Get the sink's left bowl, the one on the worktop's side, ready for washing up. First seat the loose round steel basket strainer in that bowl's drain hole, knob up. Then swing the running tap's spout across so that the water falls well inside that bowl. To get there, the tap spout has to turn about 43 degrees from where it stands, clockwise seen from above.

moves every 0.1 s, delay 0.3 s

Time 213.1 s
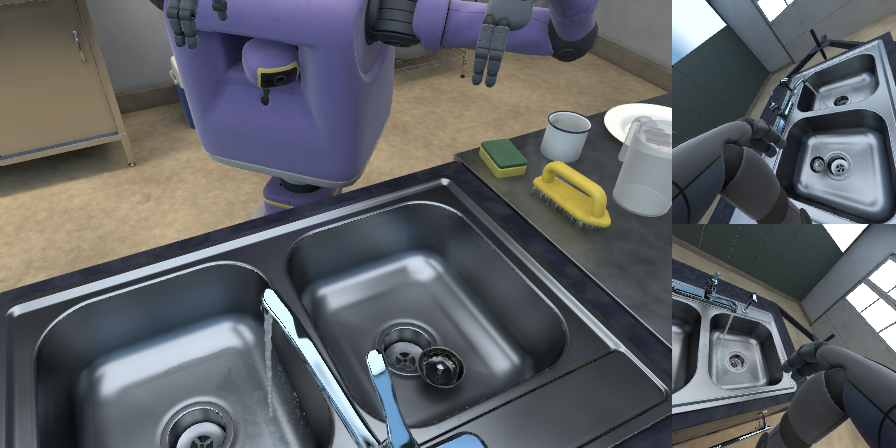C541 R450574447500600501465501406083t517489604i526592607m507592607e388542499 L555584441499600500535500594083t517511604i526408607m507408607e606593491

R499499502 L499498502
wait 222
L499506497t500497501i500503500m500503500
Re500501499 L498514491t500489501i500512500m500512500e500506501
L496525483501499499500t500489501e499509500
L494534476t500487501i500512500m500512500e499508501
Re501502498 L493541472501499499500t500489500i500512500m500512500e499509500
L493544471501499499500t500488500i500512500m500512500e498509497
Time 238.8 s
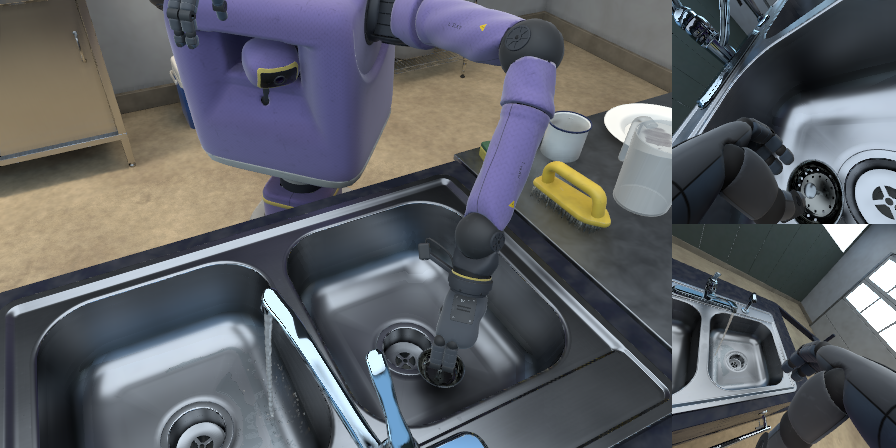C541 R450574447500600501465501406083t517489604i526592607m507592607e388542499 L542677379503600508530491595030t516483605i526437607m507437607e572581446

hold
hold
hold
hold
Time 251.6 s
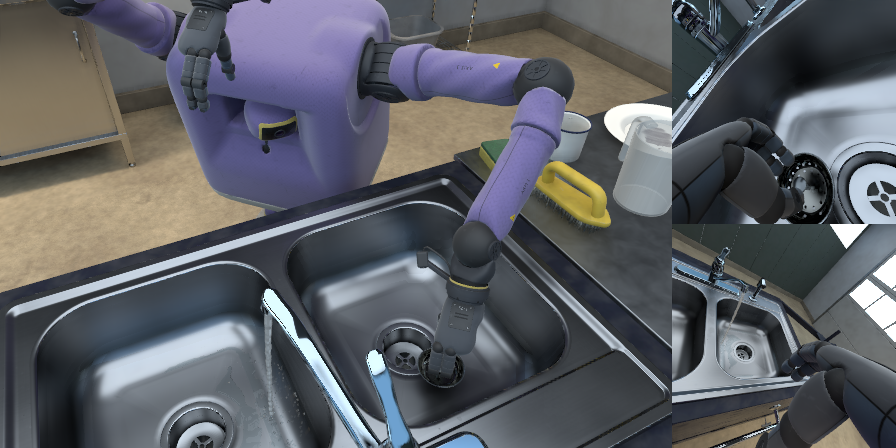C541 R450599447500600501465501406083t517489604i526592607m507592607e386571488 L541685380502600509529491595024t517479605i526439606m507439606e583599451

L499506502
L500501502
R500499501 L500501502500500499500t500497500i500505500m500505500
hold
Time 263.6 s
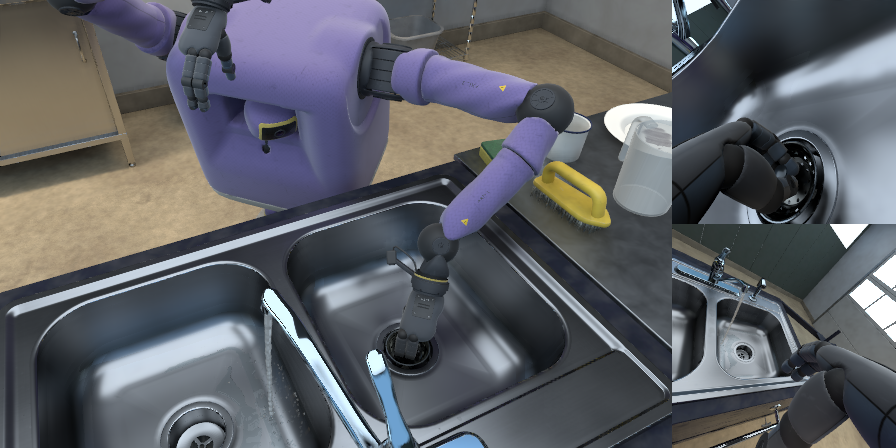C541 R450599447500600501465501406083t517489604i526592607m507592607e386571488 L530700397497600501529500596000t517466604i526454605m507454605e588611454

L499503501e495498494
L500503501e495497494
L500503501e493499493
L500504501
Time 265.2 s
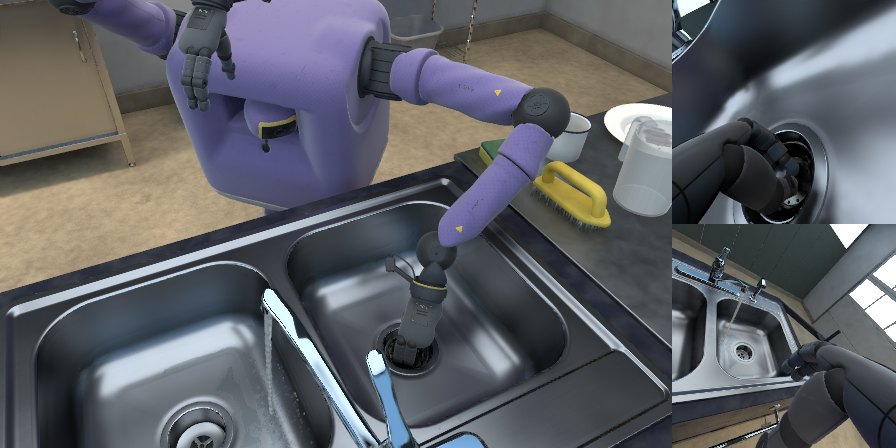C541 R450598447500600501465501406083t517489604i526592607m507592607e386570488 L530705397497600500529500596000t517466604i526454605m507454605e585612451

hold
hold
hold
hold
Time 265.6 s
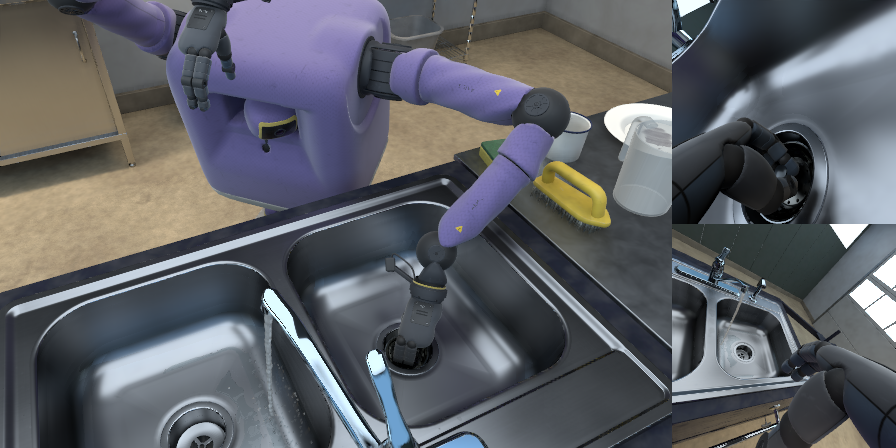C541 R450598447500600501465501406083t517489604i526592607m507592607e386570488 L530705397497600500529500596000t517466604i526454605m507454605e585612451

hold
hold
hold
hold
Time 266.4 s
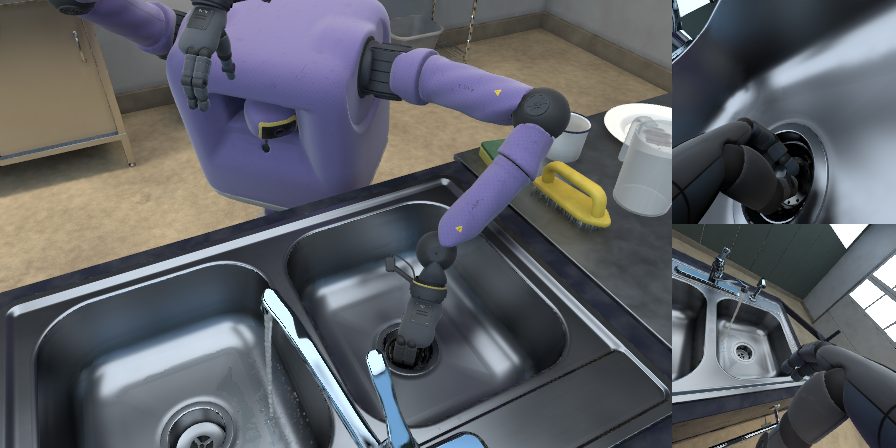C541 R450598447500600501465501406083t517489604i526592607m507592607e386570488 L530704397497600500529500596000t517466604i526454605m507454605e585612451

hold
hold
hold
hold
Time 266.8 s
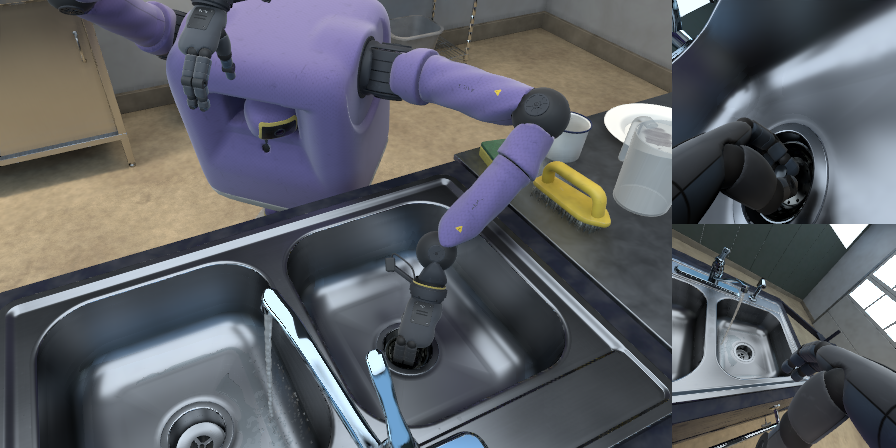C541 R450599447500600501465501406083t517489604i526592607m507592607e386570488 L530704397497600500529500596000t517466604i526454605m507454605e585612451

hold
hold
hold
hold
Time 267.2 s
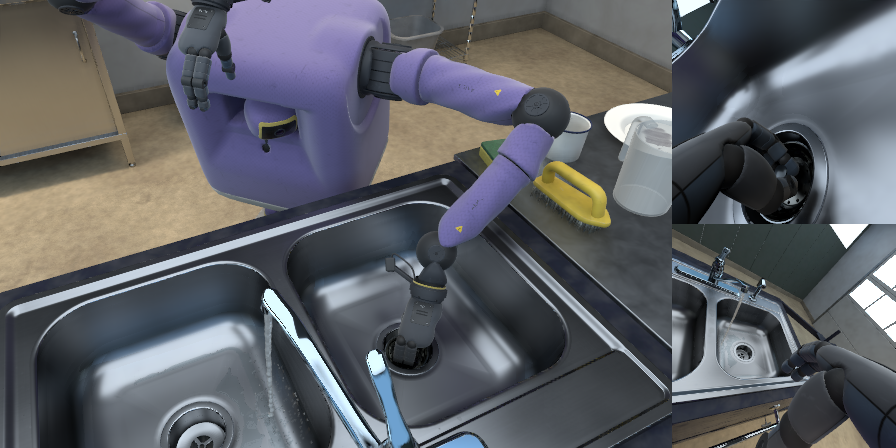C541 R450599447500600501465501406083t517489604i526592607m507592607e386570488 L530705397497600500529500596000t517466604i526454605m507454605e585612451

hold
hold
hold
hold
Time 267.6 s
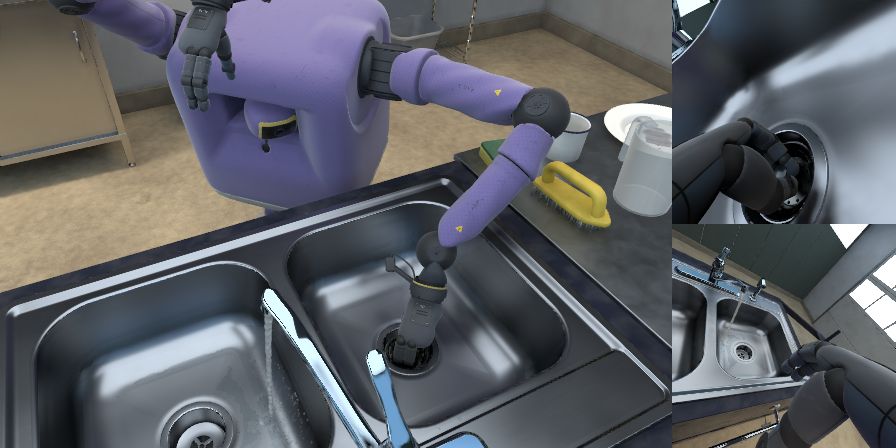C541 R450599447500600501465501406083t517489604i526592607m507592607e386570488 L530704397497600500529500596000t517467604i526454605m507454605e585612451

hold
hold
Lt500489496
hold
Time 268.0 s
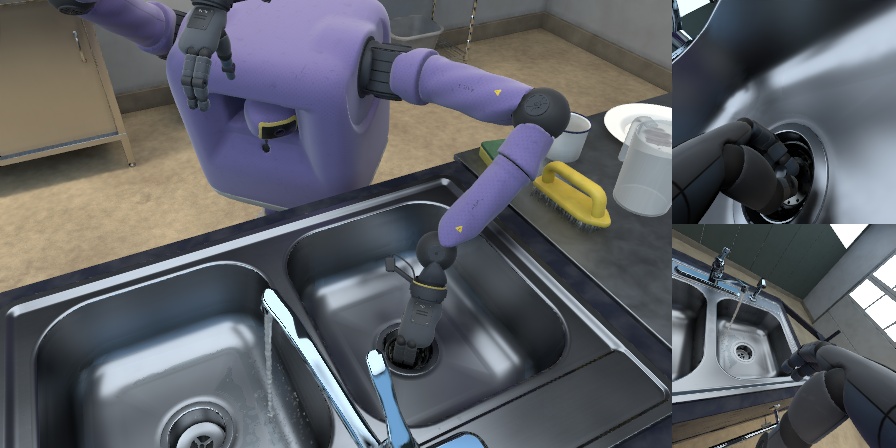C541 R450598447500600501465501406083t517489604i526592607m507592607e386570488 L530705397497600500529500596000t517466604i526454605m507454605e585612451

hold
hold
hold
hold
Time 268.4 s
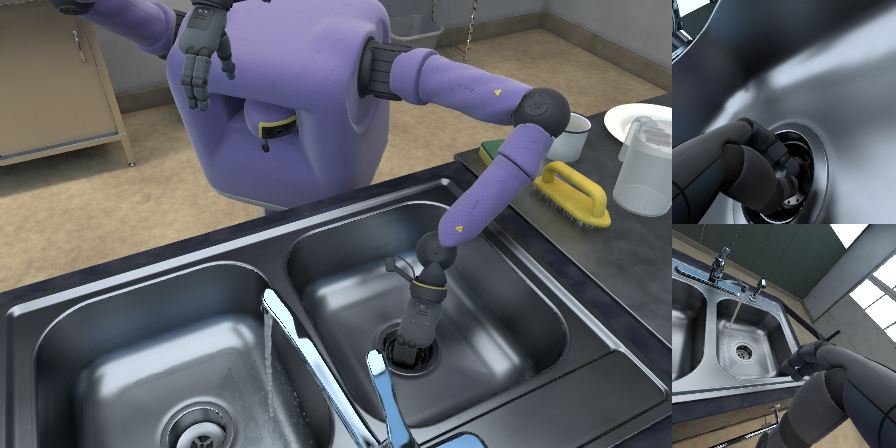C541 R450599447500600501465501406083t517489604i526592607m507592607e386570488 L530705397497600500529500596000t517466604i526454605m507454605e585612451

hold
hold
hold
hold
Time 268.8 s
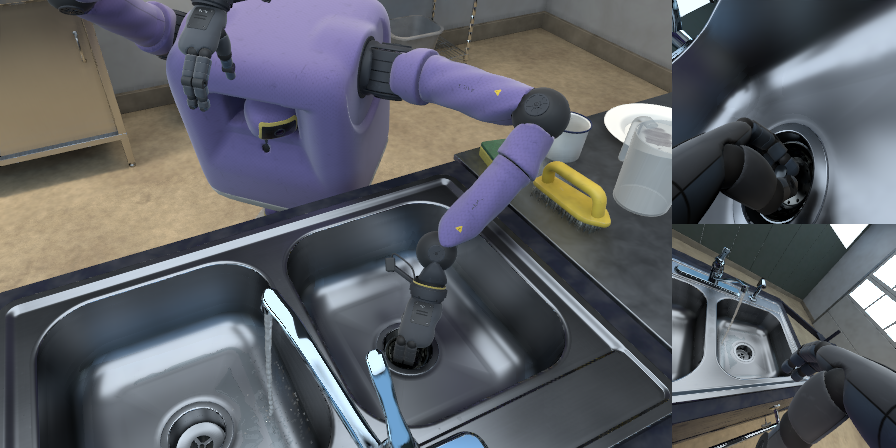C541 R450599447500600501465501406083t517489604i526592607m507592607e386570488 L530705397497600500529500596000t517466604i526454605m507454605e585612451

hold
hold
hold
hold
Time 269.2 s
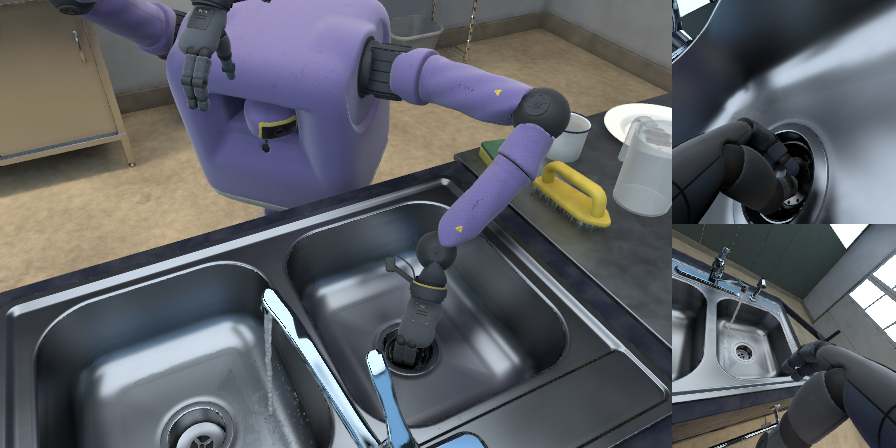C541 R450599447500600501465501406083t517489604i526592607m507592607e386570488 L530705397497600500529500596000t517466604i526454605m507454605e585612451

hold
hold
hold
hold
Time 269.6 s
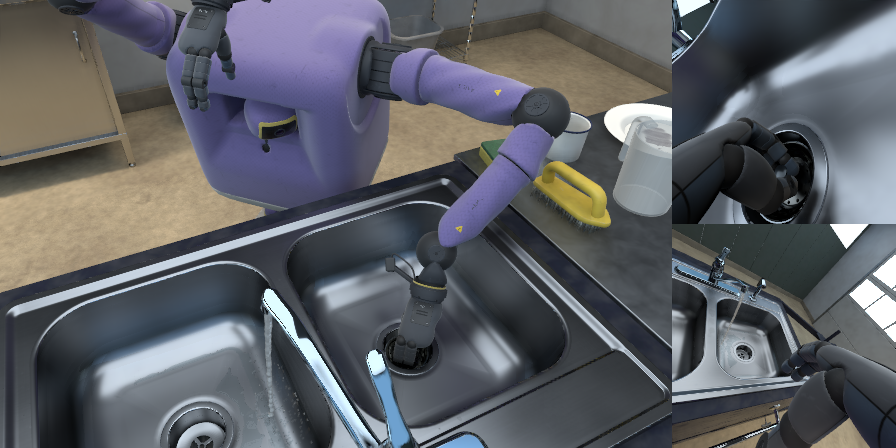C541 R450598447500600501465501406083t517489604i526592607m507592607e386570488 L530705397497600500529500596000t517466604i526454605m507454605e585612451

hold
hold
hold
hold
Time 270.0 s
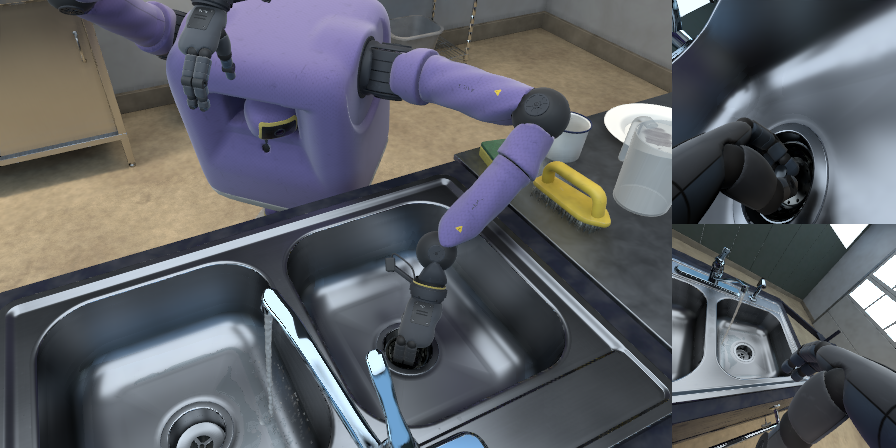C541 R450599447500600501465501406083t517489604i526592607m507592607e386570488 L530705397497600500529500596000t517466604i526454605m507454605e585612451

hold
hold
hold
hold
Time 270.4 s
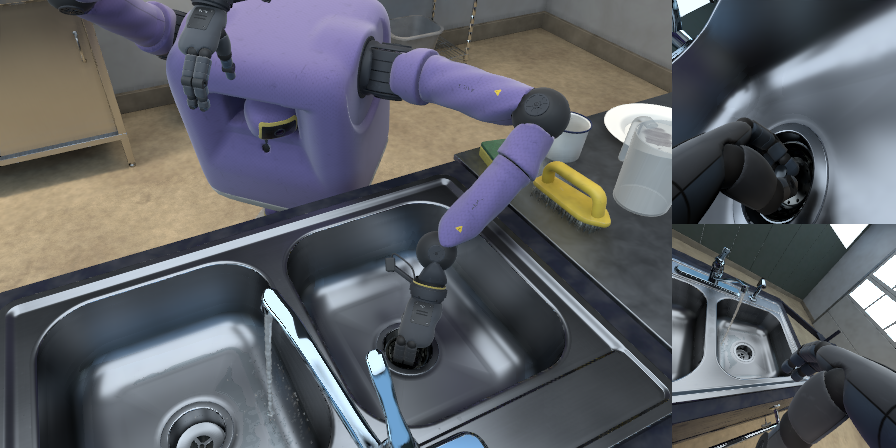C541 R450599447500600501465501406083t517489604i526592607m507592607e386570488 L530705397497600500529500596000t517466604i526454605m507454605e585612451

hold
hold
hold
hold
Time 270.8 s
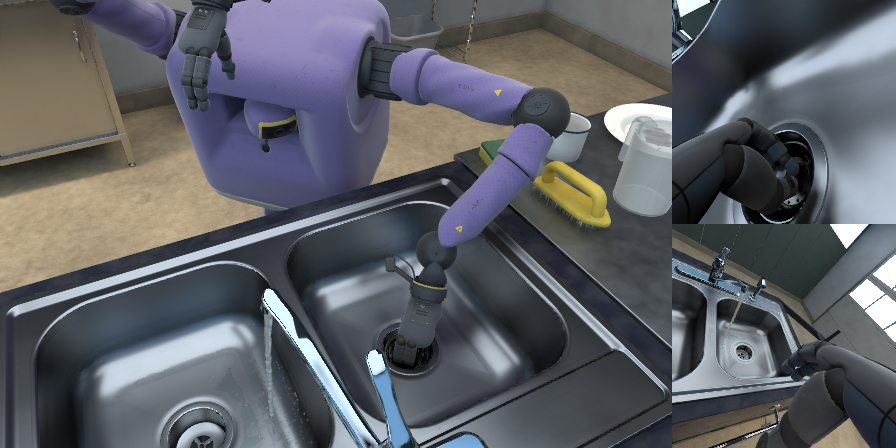C541 R450599447500600501465501406083t517489604i526592607m507592607e386570488 L530705397497600500529500596000t517466604i526454605m507454605e585612451

hold
hold
hold
hold
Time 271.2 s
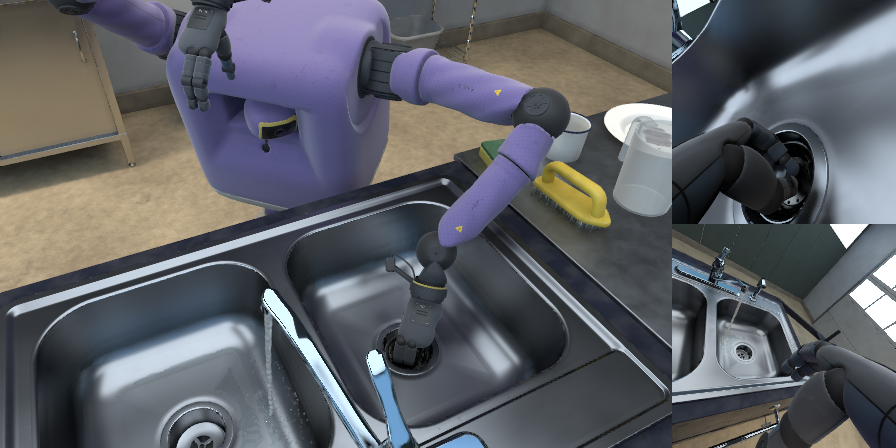C541 R450599447500600501465501406083t517489604i526592607m507592607e386570488 L530705397497600500529500596000t517466604i526454605m507454605e585612451

hold
hold
hold
Lt501489496
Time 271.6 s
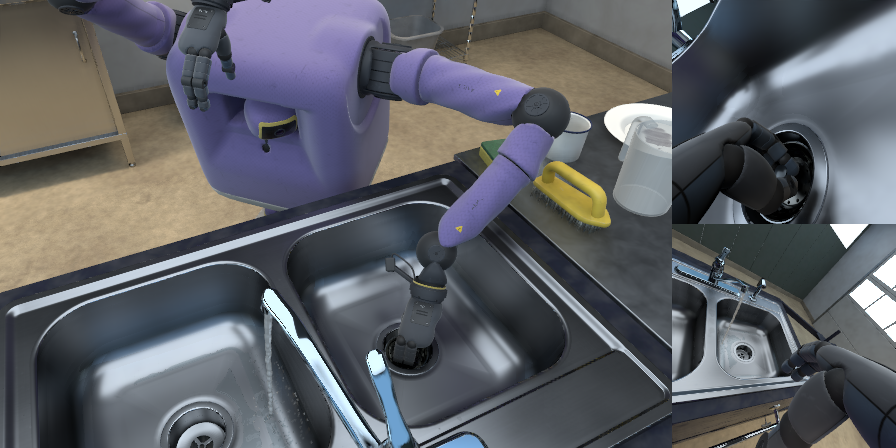C541 R450599447500600501465501406083t517489604i526592607m507592607e386570488 L530705397497600500529500596000t517466604i526454605m507454605e585612451

hold
hold
hold
Lt501492497i500506497
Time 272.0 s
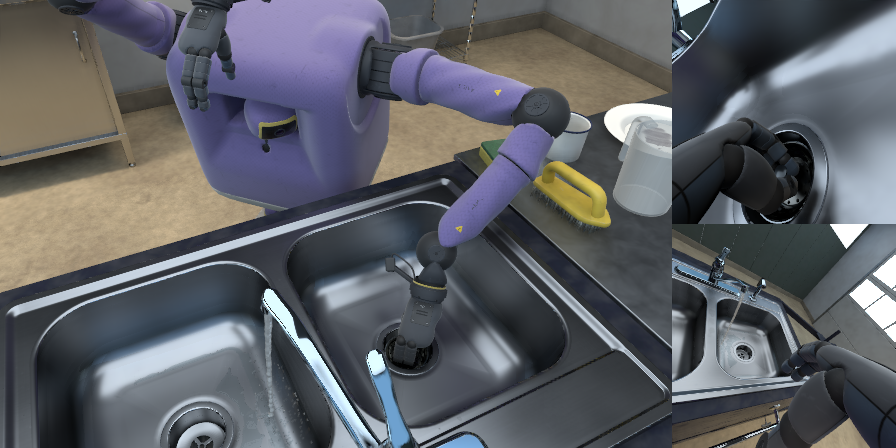C541 R450599447500600501465501406083t517489604i526592607m507592607e386570488 L530705397497600500529500596000t517466604i526454605m507454605e585612451

Lt500497499i500502499m500501500
Lt500501500i500499500m500499500e497497497
Lt500503500i500497500m500497500
hold
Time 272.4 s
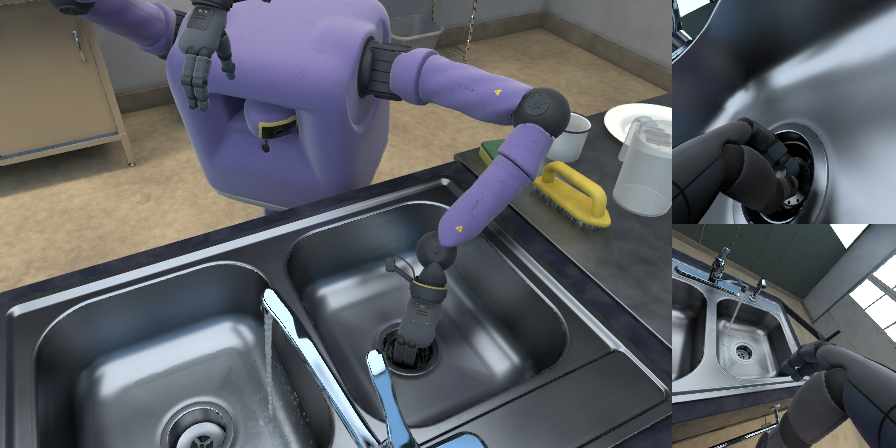C541 R450598447500600501465501406083t517489604i526592607m507592607e386570488 L530705397497600501529500596000t517467604i526454605m507454605e585612451

hold
Lt500504500i500497500m500497500
L500498502i500496500m500496500
L500497502t499507501i500492501m500492501
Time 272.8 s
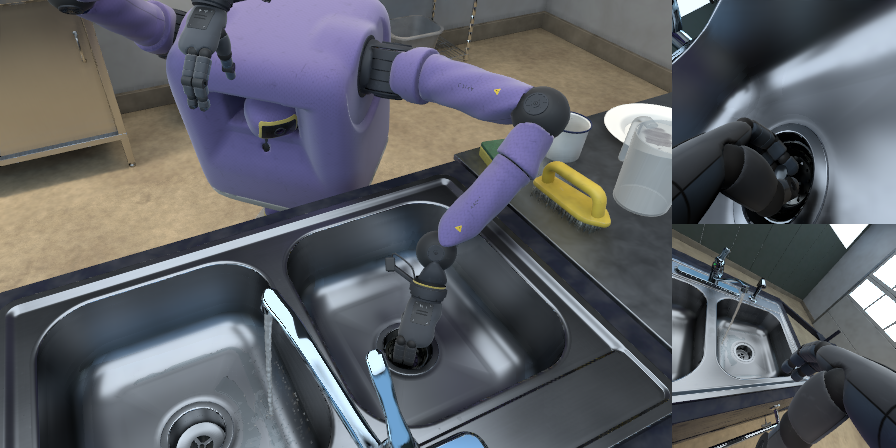C541 R450599447500600501465501406083t517489604i526592607m507592607e386570488 L530704397497600500529500596002t517469604i526452605m507452605e585611451

L500496501t499509502i500492501m500492501
L500496501t499512502i500493501m500493501
L500496501t500511502
L500495501t500511501i500497501m500496501
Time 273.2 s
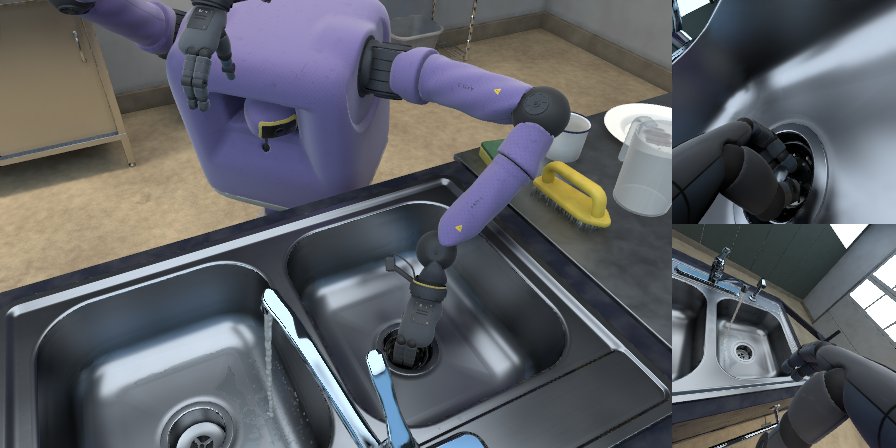C541 R450599447500600501465501406083t517489604i526592607m507592607e386570488 L530704397497600501529500596009t517472604i526447605m507447605e585611451

L500495502
L499494501t500506499i500497500m500496500
L499493501t500502500
L500492502t500503500i500496500m500496500
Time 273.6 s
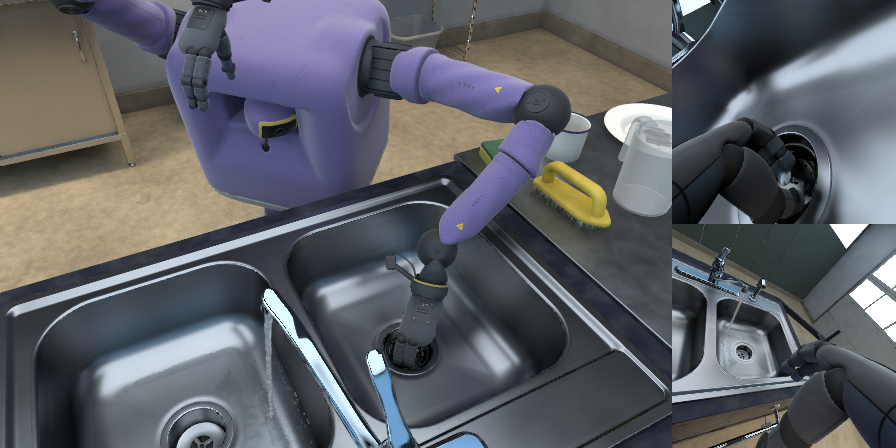C541 R450598447500600501465501406083t517489604i526592607m507592607e386570488 L530703397497600501529500596027t516483606i526441606m507441606e585610451

L500492502t501502500
L500491501t501503500
L500490500t500498500
L500491501t500497500
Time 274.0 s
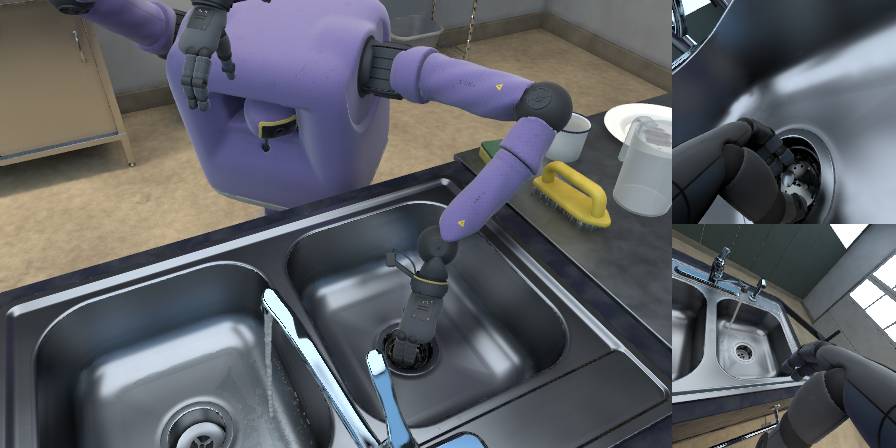C541 R450599447500600501465501406083t517489604i526592607m507592607e386570488 L530701397497600501529500596033t516486606i526437606m507437606e586609452

L500494501
L500497501
hold
hold
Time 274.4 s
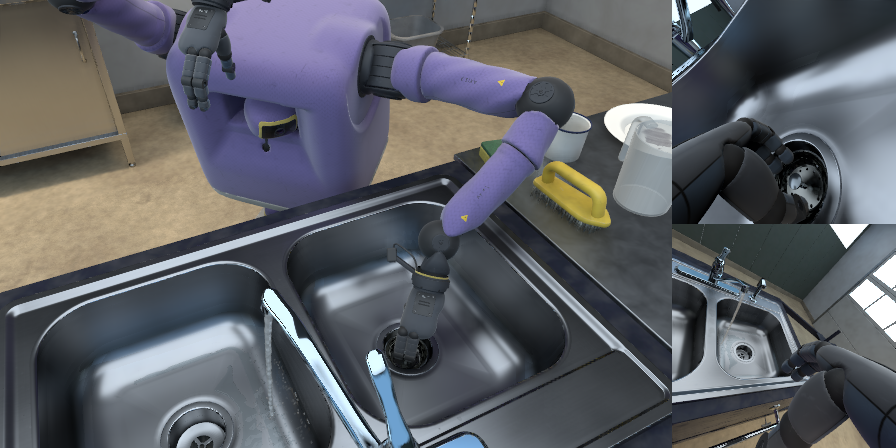C541 R450598447500600501465501406083t517489604i526592607m507592607e386570488 L530698397497600501529500596036t517487606i526435607m507435607e587608453

hold
L500490501
L500481501t500505500i500494500m500494500
L500468500499500500500t500513500i500487500m500487500e502482508
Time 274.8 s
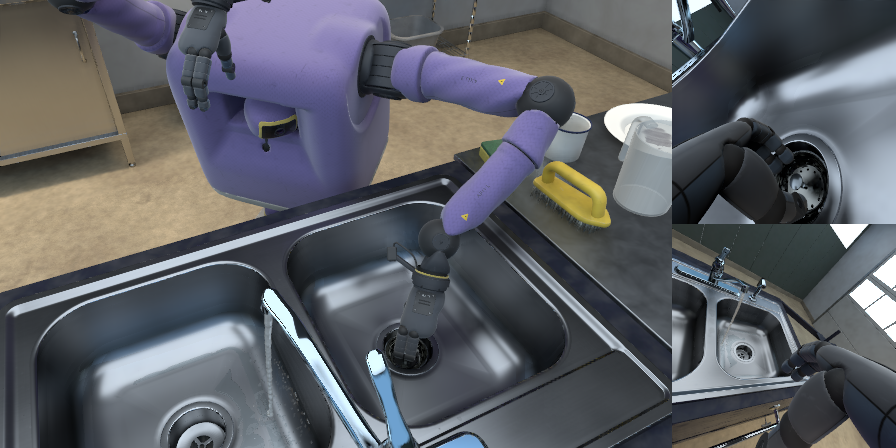C541 R450599447500600501465501406083t517489604i526592607m507592607e386570488 L530698397497600501529500596034t517485606i526435607m507435607e587608453

L498458498498501500500t500512500e500475508
L492451493497503500500e497472506
L487449489496506499500e490467501
L482449486494508499500e483463497
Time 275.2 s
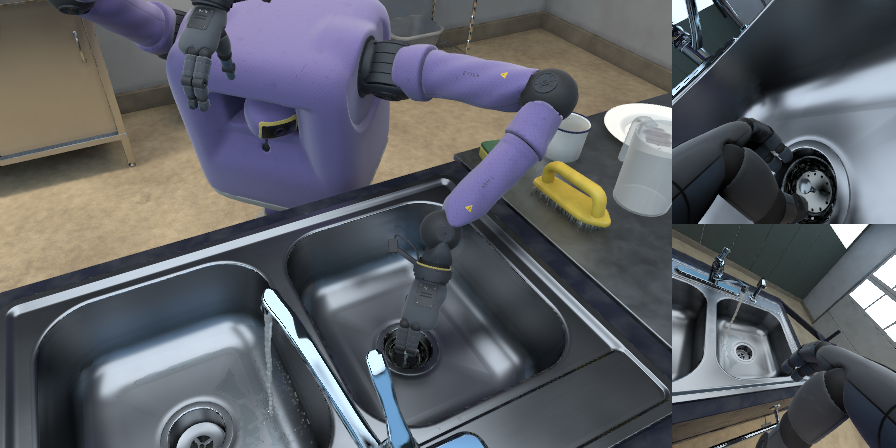C541 R450599447500600501465501406083t517489604i526592607m507592607e386570488 L530691397497600500530501596043t517489606i526430607m507430607e588604456

L479451484493509500500i500499500m500499500e480465496
L478452484494509500500e479466497
L479452483494509500500e476466498
L478452484493509500500e473465499
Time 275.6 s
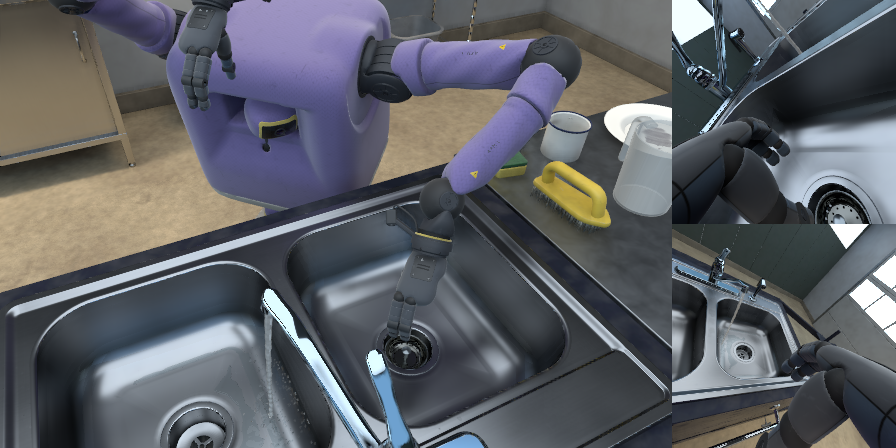C541 R450598447500600501465501406083t517489604i526592607m507592607e386570488 L525670392497600494537507593059t517497606i526423607m507423607e585590458

L478453484493509500500e473469500
L478452484493509500500e483483499
L479453484493508500500e493497497
L480453483493509500500
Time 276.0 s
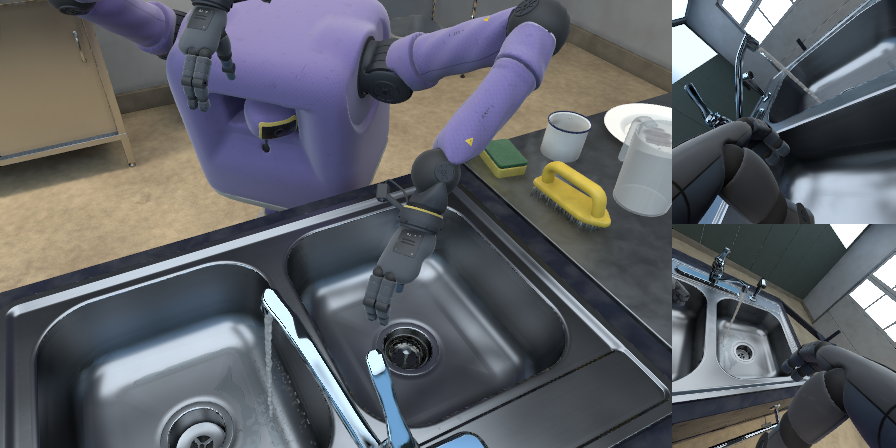C541 R450599447500600501465501406083t517489604i526592607m507592607e386570488 L517650384496599485549515586060t517498606i526422607m507422607e576575458

L479454483493509500500
L476457481493509500500
L472461479494509499500
R499499501 L468470474494508500500
